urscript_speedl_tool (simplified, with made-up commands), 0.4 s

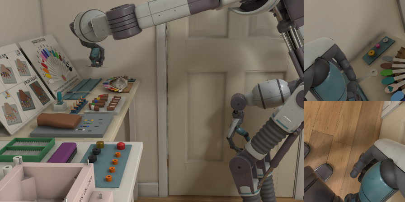R 484 758 1664, 58 77 -25, -72 63 29, 37, tips 21 29 153, 30 87 155, 6 87 154. L -293 323 1763, -2 100 4, -29 3 -96, 0, tips 24 -46 133, 27 -69 136, 9 -54 87. Base. Camera 1204, -1 28 96, 100 2 0

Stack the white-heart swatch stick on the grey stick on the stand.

right: speedl(in_tool([0.000, 0.000, 0.000, 0.00, 0.00, 0.00]), a=5)
right: rq_move(176)
right: set_thumb([0.000, 0.000, 0.000])
right: set_index([0.000, 0.000, 0.000])
right: set_middle([0.000, 0.000, 0.000])
left: speedl(in_tool([0.087, -0.016, -0.011, 0.00, -0.01, 0.68]), a=5)
left: rq_move(255)
left: set_thumb([0.000, 0.000, 0.000])
left: set_index([0.000, 0.000, 0.000])
left: set_middle([0.000, 0.000, 0.000])
set_base([0.000, 0.000, 0.000])
